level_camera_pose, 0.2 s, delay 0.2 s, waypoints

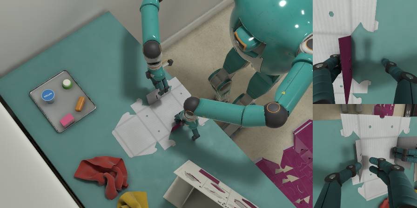R 74 1542 782, 16 96 -23, 57 -29 -77, 17, tips 0 -17 144, 12 18 147, -12 18 147. L 196 1606 618, 1 100 -2, 60 -2 -80, 80, tips 0 49 146, 12 -48 147, -12 -48 147. Base. Camera 1624, 4 91 42, 100 -4 0
R518885445516596477557471423017t500500500i500500500m500500500 L549901404501600498560498420080t500500500i500500500m500500500 B500500500

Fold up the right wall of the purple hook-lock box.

R522885440518596477557471423016t500502500 L549902404502600497560496420084i500496500m500497500 B499500500
